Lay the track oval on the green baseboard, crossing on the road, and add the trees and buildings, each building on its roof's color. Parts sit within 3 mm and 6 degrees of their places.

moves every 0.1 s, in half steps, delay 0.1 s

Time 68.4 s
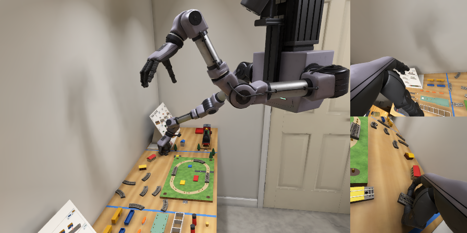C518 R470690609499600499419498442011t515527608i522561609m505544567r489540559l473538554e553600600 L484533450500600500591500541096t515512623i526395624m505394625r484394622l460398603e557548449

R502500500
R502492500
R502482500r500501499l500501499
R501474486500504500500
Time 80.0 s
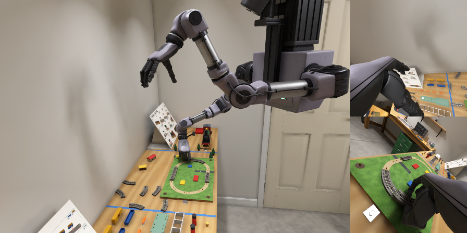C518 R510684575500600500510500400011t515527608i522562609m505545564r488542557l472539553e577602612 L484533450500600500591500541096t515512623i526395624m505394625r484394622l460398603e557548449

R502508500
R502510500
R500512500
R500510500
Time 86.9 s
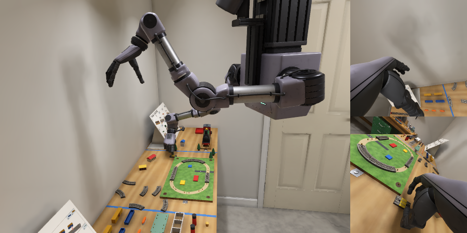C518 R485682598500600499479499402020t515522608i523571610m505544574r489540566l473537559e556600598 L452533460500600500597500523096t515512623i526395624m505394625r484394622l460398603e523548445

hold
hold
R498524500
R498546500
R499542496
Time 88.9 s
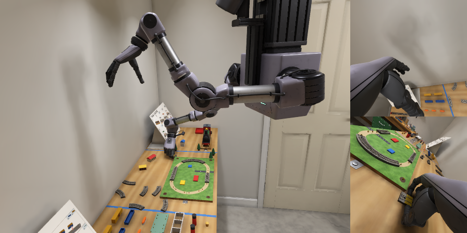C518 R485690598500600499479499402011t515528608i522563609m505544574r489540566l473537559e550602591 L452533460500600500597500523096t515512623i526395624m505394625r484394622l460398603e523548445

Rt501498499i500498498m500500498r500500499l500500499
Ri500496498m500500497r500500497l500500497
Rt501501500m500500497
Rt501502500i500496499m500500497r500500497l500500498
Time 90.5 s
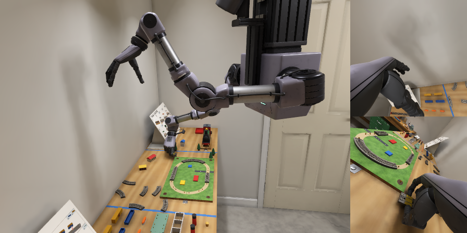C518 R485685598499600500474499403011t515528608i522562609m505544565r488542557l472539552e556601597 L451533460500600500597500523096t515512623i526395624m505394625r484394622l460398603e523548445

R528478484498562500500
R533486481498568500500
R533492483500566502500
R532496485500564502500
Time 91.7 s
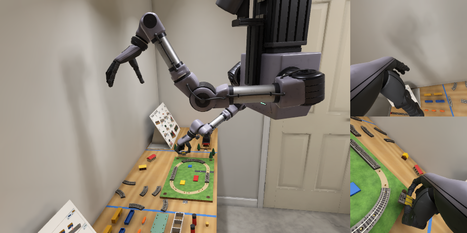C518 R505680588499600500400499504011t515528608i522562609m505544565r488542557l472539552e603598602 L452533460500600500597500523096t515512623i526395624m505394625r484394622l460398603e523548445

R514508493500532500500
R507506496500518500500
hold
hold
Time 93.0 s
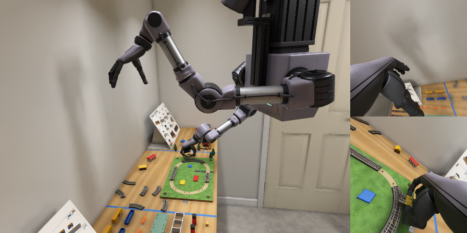C518 R514681579499600500404499529011t515528608i522562609m505544565r488542557l472539552e613603587 L457533452500600500597500523096t515512623i526395624m505394625r484394622l460398603e529548437

B477557500
B477556501
B478552501
B481546500
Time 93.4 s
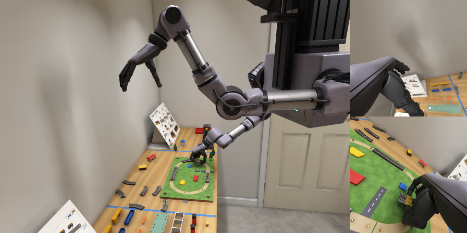C518 R529681558499600500404499529011t515528608i522562609m505544565r488542557l472539552e628603566 L472533431500600500597500523096t515512623i526395624m505394625r484394622l460398603e544548416

B485536500
B490525500
B495513500
hold
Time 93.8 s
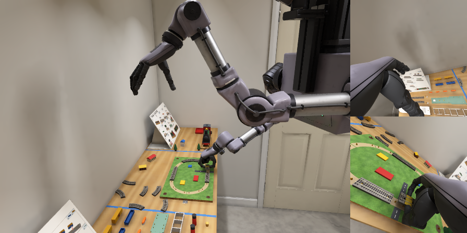C518 R540681543499600500404499529011t515528608i522562609m505544565r488542557l472539552e638604551 L483533416500600500597500523096t515512623i526395624m505394625r484394622l460398603e554548401

hold
hold
hold
hold
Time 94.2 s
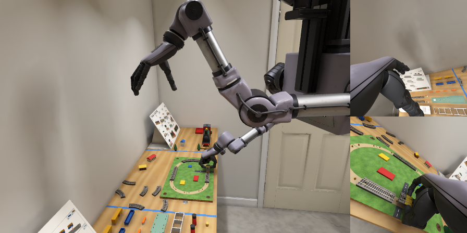C518 R540681543499600500404499529011t515528608i522562609m505544565r488542557l472539552e639604551 L483533416500600500597500523096t515512623i526395624m505394625r484394622l460398603e555548401

R499508496500504500500
R500516492500506498500
R500516492t501503499i500496499
R500514498
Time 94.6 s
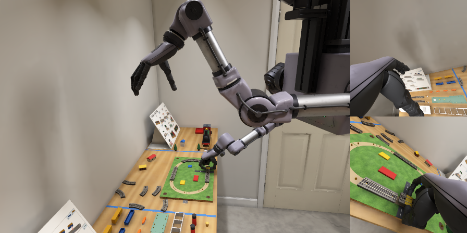C518 R540683541500600500405500532011t515528608i522562609m505544565r488542557l472539552e639606548 L483533416500600500597500523096t515512623i526395624m505394625r484394622l460398603e555548401

R499510498
R499506496
R500508498
R502514500
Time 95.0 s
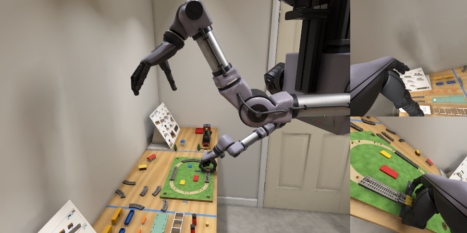C518 R539685541500600500405500532010t515528608i522562610m505544565r488542557l472539552e639608545 L483533416500600500597500523096t515512623i526395624m505394625r484394622l460398603e555548401

hold
R500504498
hold
hold
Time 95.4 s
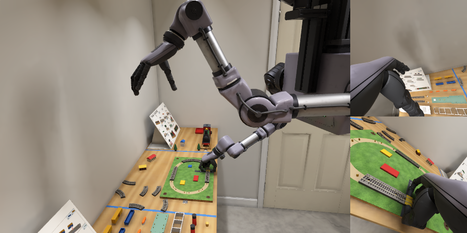C518 R539687541500600500405500532011t515527608i522562609m505544565r488542557l472539552e639609544 L483533416500600500597500523096t515512623i526395624m505394625r484394622l460398603e555548401

Rt501502499i500497499
R500500500t500501500i500499500
Rt500499500i500501500
hold
Rt500499500i500501500
Rt500499500i500501500
Rt500496500i500503500
R500498500t501493500i501508500m500500503r500499503l500499502
R500488500t501496500i501509500m500500506r500499505l500499504
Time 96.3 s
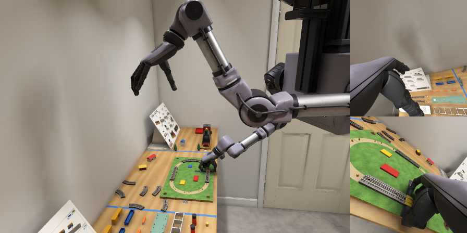C518 R539687541500600500405500532014t515525608i522564609m505544565r488542557l472539552e639609544 L483533416500600500597500523096t515512623i526395624m505394625r484394622l460398603e555548401

R498476500t501500500i501505500m500500506r500499506l500499505
R481462495i500501500m500500505r500499505l500499505
R459456490500498500500i500499500m500500503
R429460486500496500500m500500502r500500502l500500502
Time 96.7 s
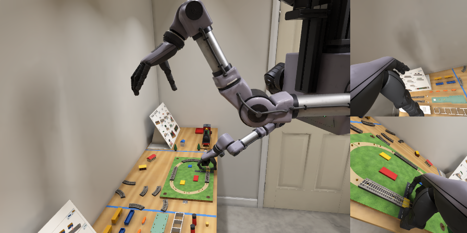C518 R538682541500600500405500532021t516522608i523572609m505544572r489540564l473538557e638607547 L483533416500600500597500523096t515512623i526395624m505394625r484394622l460398603e555548401

R406468480500496500500
R396480478500496500500m500500501r500500501
R393486475500494500500
R393492475500494500500
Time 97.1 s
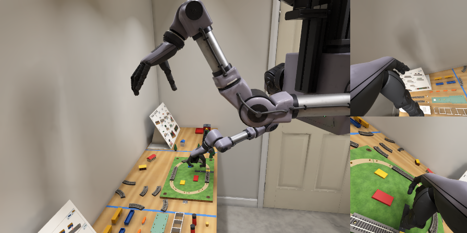C518 R520675537500600500404500529020t516522608i523571609m505544574r489540566l473538559e624613543 L483533416500600500597500523096t515512623i526395624m505394625r484394622l460398603e555548401

R394496478500496500500
R396500478500496500500
R395502476500494500500
R395506476
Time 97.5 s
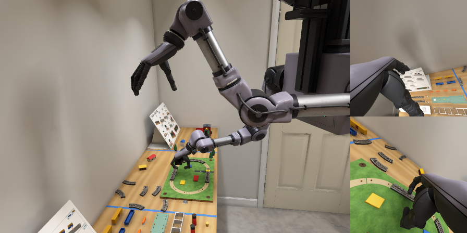C518 R497674532500600500403501525020t516522608i523571609m505544574r489540566l473538559e602620530 L483533416500600500597500523096t515512623i526395624m505394625r484394622l460398603e555548401

R398510478501496502500
R410512481501496502500
R427514485502496500500
R449514488
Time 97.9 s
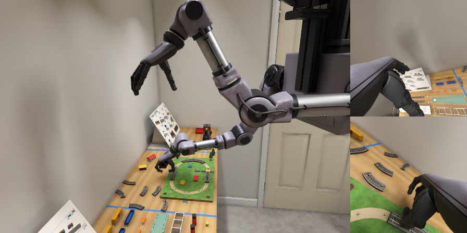C518 R475676527500600500402500521020t516522608i523571609m505544574r489540566l473538559e579618517 L483533416500600500597500523096t515512623i526395624m505394625r484394622l460398603e555548401

R469514493
R488512497
hold
hold
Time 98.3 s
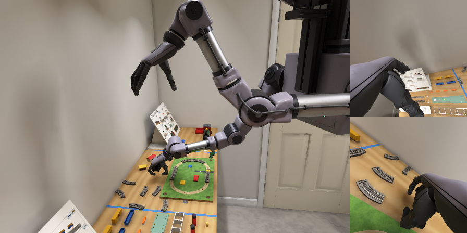C518 R467679525500600500402500520020t516522608i523571609m505544574r489540566l473538559e570614512 L483533416500600500597500523096t515512623i526395624m505394625r484394622l460398603e555548401

hold
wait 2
R500500502
hold
hold
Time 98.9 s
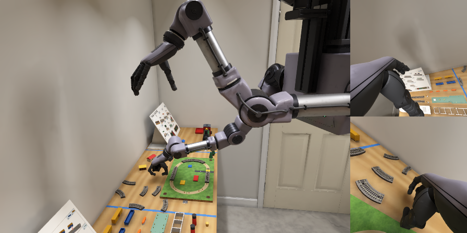C518 R467679526500600500402500521020t516522608i523571609m505544574r489540566l473538559e570614512 L483533416500600500597500523096t515512623i526395624m505394625r484394622l460398603e555548401

hold
B504502500
B514507500
R496498499 B528514501
B540521501
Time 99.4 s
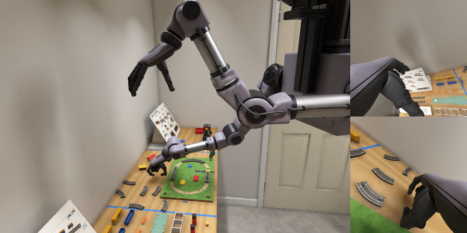C518 R464679523500600500402500521020t516522608i523571609m505544574r489540566l473538559e568614510 L480533413500600500597500523096t515512623i526395624m505394625r484394622l460398603e553548399

B547525501
B547525501
B540521502
B529516501
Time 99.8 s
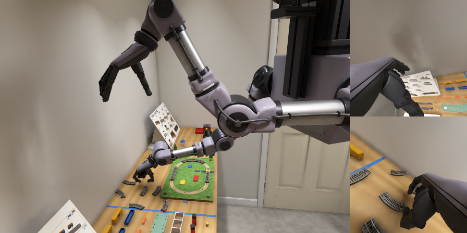C518 R446678508500600500402500520020t516522608i523571609m505544574r489540566l473538559e552614496 L464533398500600500597500524096t515512623i526395624m505394625r484394622l460398603e537548385

B514508500
hold
hold
hold
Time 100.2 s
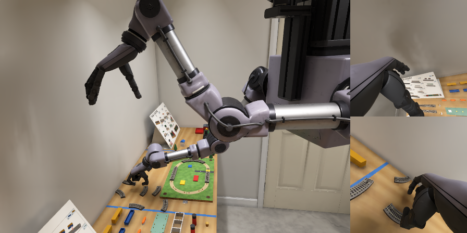C518 R442679503500600500402500520020t516522608i523571609m505544574r489540566l473538559e545614490 L459533394500600500597500524096t515512623i526395624m505394625r484394622l460398603e530548378

hold
hold
R519514506500496502500
R536530512500492502500
R538546513500492502500
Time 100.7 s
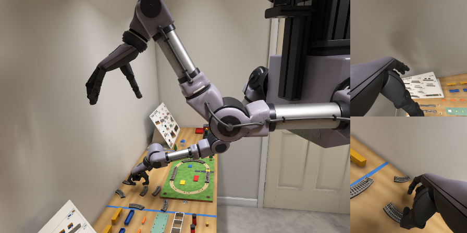C518 R443679504499600500402499519020t516522608i523571609m505544574r489540566l473538559e547615491 L459533394500600500597500524096t515512623i526395624m505394625r484394622l460398603e531548379

R521546507
R510536502500498500500
R506524501
R500510500
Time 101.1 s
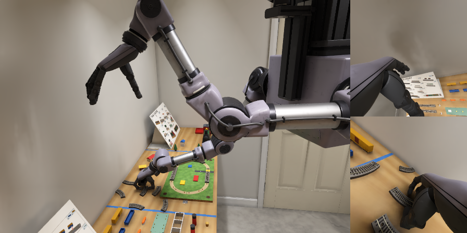C518 R449689506499600500401499515020t516522608i523571609m505544574r489540566l473538559e550617492 L459533394500600500597500524096t515512623i526395624m505394625r484394622l460398603e531548379

hold
Ri500500501
Rt500501501
Ri500499501
Rt500505501i500496501
Rt499508500i499493500
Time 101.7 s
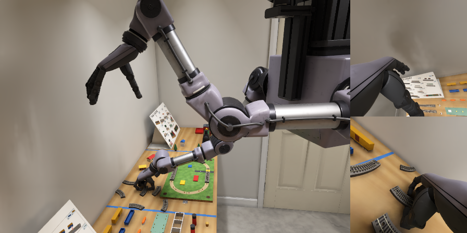C518 R449689506499600500401499515019t516522608i523569609m505544574r489540566l473538559e550616492 L459533394500600500597500524096t515512623i526395624m505394625r484394622l460398603e531548379

R502506500t500511500i499490500
Ri500495500
Rt501496500i500500499
Rt501498499i500498498m500500498r500500498l500500498
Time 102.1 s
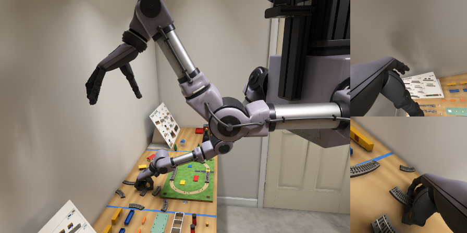C518 R448689506499600500401499515010t515529609i522563610m505544574r489540566l473538559e550616492 L459533394500600500597500524096t515512623i526395624m505394625r484394622l460398603e531548379

Ri500497498m500500497r500500497
Rt500501500i500496499m500500497r500500497l500500497
Rt500502500m500500497r500500497
Ri500496500m500500497r500500497l500500498
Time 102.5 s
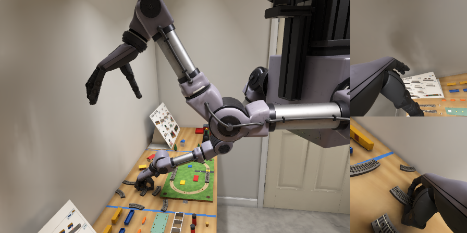C518 R448690506499600500401499515011t516527607i522563609m505544571r489540563l473538557e550616492 L459533394500600500597500524096t515512623i526395624m505394625r484394622l460398603e531548379

Rt500503500m500500497r500500497l500500498
Ri500496499m500500497r500500497l500500498
hold
R504504499i499495499m500500497r500501499l500501498
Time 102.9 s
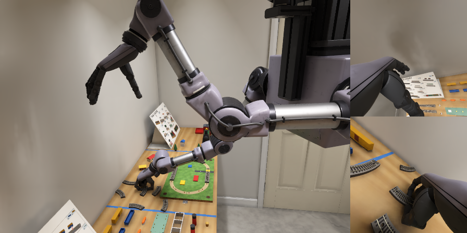C518 R448689506499600500401498515011t515527608i522562609m505544567r489540559l473538554e550616492 L459533394500600500597500524096t515512623i526395624m505394625r484394622l460398603e531548379

R504502499
R504498499
R502490500m500501499r500501499l500501499
R504478501
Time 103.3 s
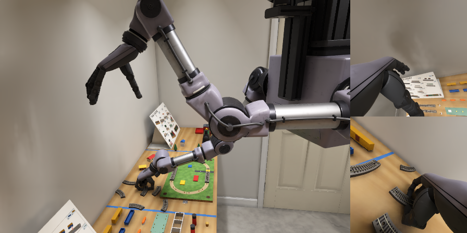C518 R449689506499600500401499515011t515527608i522561610m505544564r488541558l473539552e550616492 L459533394500600500597500524096t515512623i526395624m505394625r484394622l460398603e531548379

R522470501500504500500
R551472500500508500500
R578476500500512500500
R592480501500514500500
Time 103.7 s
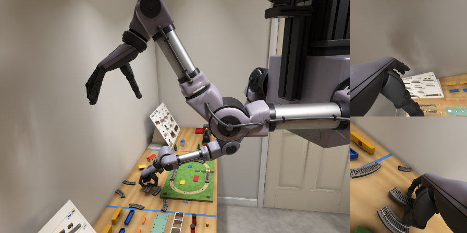C518 R456683506499600501402499519011t515527608i522561610m505545564r488542557l472539552e559619495 L459533394500600500597500524096t515512623i526395624m505394625r484394622l460398603e531548379

R602486501500516500500
R602490501500516500500
R602492501498516500500
R602494501498516500500
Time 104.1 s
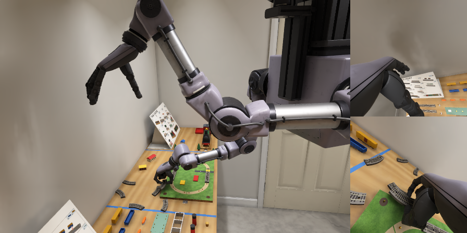C518 R478680506498600501405498530011t515527608i522561610m505545564r488542557l472539552e581623502 L459533394500600500597500524096t515512623i526395624m505394625r484394622l460398603e531548379

R607494500500518498500
R605498500500518498500
R602500501500516500500
R602500501500516500500
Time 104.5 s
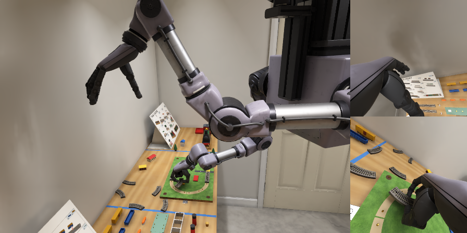C518 R501679506498600501410498543011t515527608i522561610m505545564r488542557l472539552e602621506 L459533394500600500597500524096t515512623i526395624m505394625r484394622l460398603e531548379

R600504501498516500500
R601506499499516498500
R588510500500514498500
R572512500500512500500
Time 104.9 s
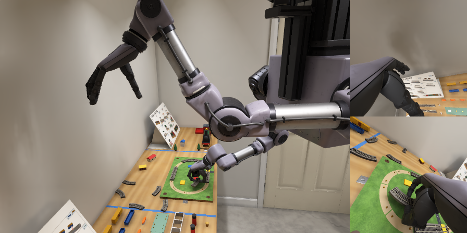C518 R522680506499600501415499553011t515527608i522561610m505545564r488542557l472539552e621615507 L459533394500600500597500524096t515512623i526395624m505394625r484394622l460398603e531548379

R551514502500508500500
R529516500
R511510498
hold
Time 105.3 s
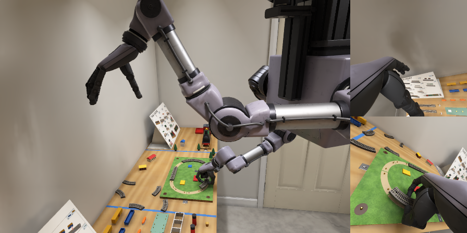C518 R532683506499600501418499557011t515527608i522561610m505545564r488542557l472539552e630611504 L459533394500600500597500524096t515512623i526395624m505394625r484394622l460398603e531548379

hold
hold
R498502501500502500500
R498506501500502502500
R498508500
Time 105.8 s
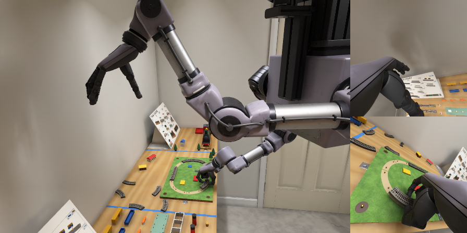C518 R532683506499600501418499558011t515527608i522561610m505545564r488542557l472539552e631611504 L459533394500600500597500524096t515512623i526395624m505394625r484394622l460398603e531548379

R500508500
R500508502
R499506504
R500510502
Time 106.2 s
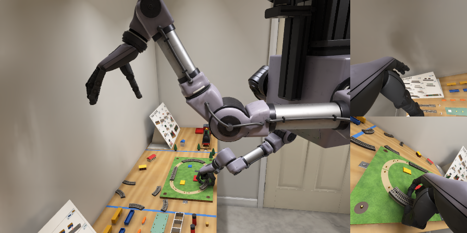C518 R532685506498600500418498558011t515527608i522561610m505545564r488542557l472539552e630612504 L459533394500600500597500524096t515512623i526395624m505394625r484394622l460398603e531548379

R500514500
hold
hold
hold
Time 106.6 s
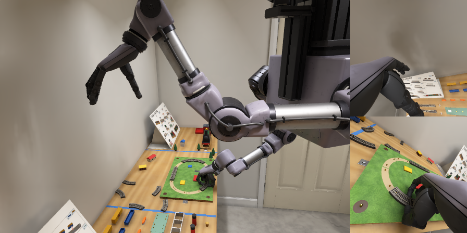C518 R532687506498600500418498558011t515527608i522562610m505545564r488542557l472539552e630612503 L459533394500600500597500524096t515512623i526395624m505394625r484394622l460398603e531548379

Rt501502500i500498499
R500500500t501500500i500499500
Rt500499500i500501500
Rt500499500
Rt500499500i500501500
R500500500t500498500i500501500
Rt500494500i501506500
R500498500t500492501i501510499m500499505r500499504l500499504
R500488500t501496500i501507500m500500506r500499505l500498505
R496478499t500501500i500502500m500500506r500499506l500498505
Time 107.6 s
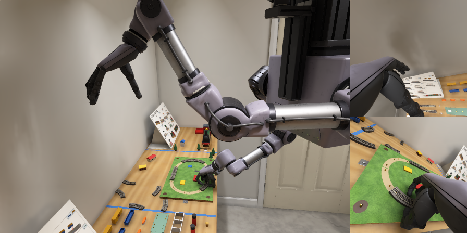C518 R532686506498600500418498558021t515520609i523568610m505544565r488541558l473539553e630612503 L459533394500600500597500524096t515512623i526395624m505394625r484394622l460398603e531548379

R480466499500498500500m500500505r500499505l500499504
R457460500500496500500t500503500m500499504
R426464499500492500500
R408476497500490498500
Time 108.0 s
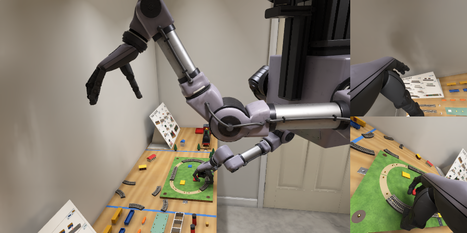C518 R527680506498600500418498557021t515521609i523571610m505544573r489540565l473537559e627612506 L459533394500600500597500524096t515512623i526395624m505394625r484394622l460398603e531548379

R397482494500488498500m500500501
R394488496500488500500
R394492496500488500500
R394496496500488500500
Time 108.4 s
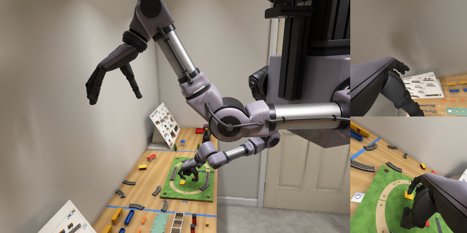C518 R506676506499600500413499550020t515523609i523570610m505543574r489540566l473537559e609619507 L459533394500600500597500524096t515512623i526395624m505394625r484394622l460398603e531548379

R396500496500488500500
R396502496500488500500
R398504497500490500500
R398508497500490500500
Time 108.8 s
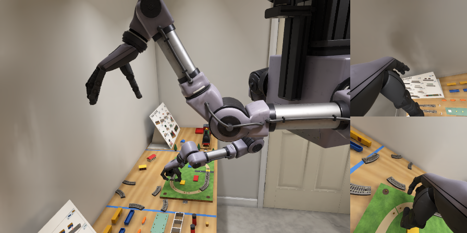C518 R484676505500600500409500541020t515523609i523570610m505543574r489540566l473537559e588623503 L459533394500600500597500524096t515512623i526395624m505394625r484394622l460398603e531548379

R410510498500490500500
R425512497500492500500
R449514496502494500500
R472514498
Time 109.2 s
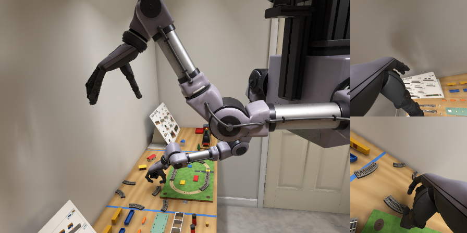C518 R464678504500600500406500535020t515523609i523570610m505543574r489540566l473537559e569622497 L459533394500600500597500524096t515512623i526395624m505394625r484394622l460398603e531548379

R490510500
hold
hold
R500500500
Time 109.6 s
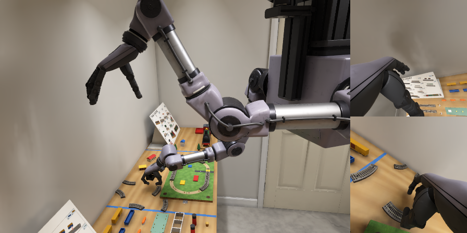C518 R460679504500600500406500534020t515523609i523570610m505543574r489540566l473537559e564622495 L459533394500600500597500524096t515512623i526395624m505394625r484394622l460398603e531548379

hold
R500514498
R501540496498498500500
R501546496
R500532498
